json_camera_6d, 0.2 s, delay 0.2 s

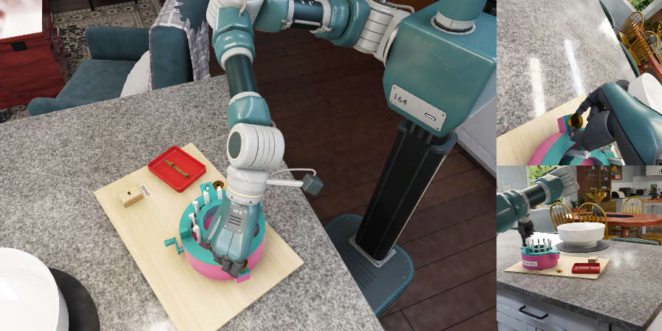R -14 172 662, -2 62 78, -34 73 -59, 10, tips 15 30 124, 15 67 125, 6 43 72, -10 40 64, -21 38 56. Base. Camera 721, -1 -66 -75
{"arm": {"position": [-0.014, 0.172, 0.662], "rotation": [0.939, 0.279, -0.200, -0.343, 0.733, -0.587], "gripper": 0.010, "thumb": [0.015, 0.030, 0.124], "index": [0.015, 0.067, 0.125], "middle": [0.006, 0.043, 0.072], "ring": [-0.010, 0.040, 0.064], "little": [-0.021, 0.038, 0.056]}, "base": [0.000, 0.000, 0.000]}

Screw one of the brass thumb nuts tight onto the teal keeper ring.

{"arm": {"position": [-0.015, 0.173, 0.663], "rotation": [0.854, 0.415, -0.314, -0.520, 0.667, -0.533], "gripper": 0.000, "thumb": [0.016, 0.044, 0.120], "index": [0.017, 0.054, 0.121], "middle": [0.006, 0.043, 0.069], "ring": [-0.010, 0.040, 0.061], "little": [-0.020, 0.039, 0.055]}, "base": [0.000, 0.000, 0.000]}
